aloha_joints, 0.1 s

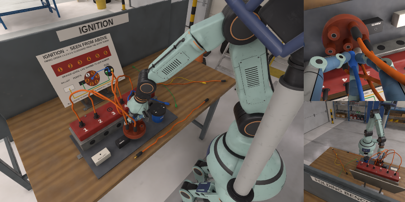R joints -27 12 119 -12 25 -3, 422 207 990, 28 11 -95, 73 62 29, 11, tips 0 -16 146, 9 4 146, -12 6 148. Torso joints 275. Base. Camera 31 580 1621, 43 -58 -69, -80 -60 1
[-0.464, 0.212, 2.076, -0.208, 0.430, -0.057, 0.08, 0.000, -0.016, 0.146, 0.009, 0.004, 0.146, -0.012, 0.006, 0.148, 0.275, 0.000, 0.000, 0.000]

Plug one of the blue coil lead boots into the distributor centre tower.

[-0.463, 0.228, 2.075, -0.212, 0.423, -0.057, 0.00, 0.001, -0.001, 0.139, -0.010, -0.006, 0.133, 0.010, -0.006, 0.133, 0.275, 0.000, 0.000, 0.000]
